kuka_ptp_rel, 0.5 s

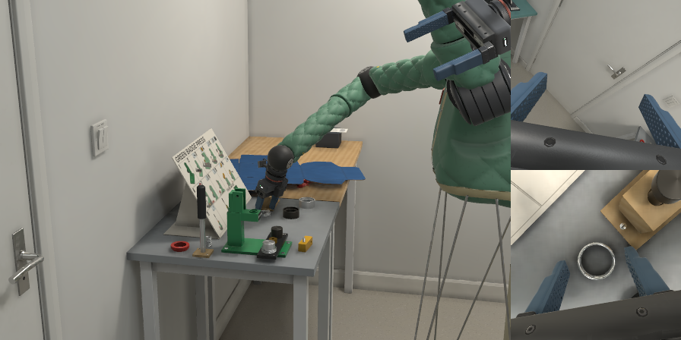R joints 69 55 -101 108 -134 69 97, 721 -336 26, 30 -18 -94, -51 -86 0, 66. L joints 154 9 72 128 90 96 -104, 219 761 704, 88 25 -40, 41 -82 41, 110. Torso joints 806. Base. Camera 235 1937 842, 21 -94 -28, -98 -22 -1

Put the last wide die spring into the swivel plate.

R: PTP_REL {A1 0.17, A2 -0.20, A3 -0.85, A4 -0.47, A5 -0.18, A6 -0.77, A7 0.32}
R: GRIP(26.4)
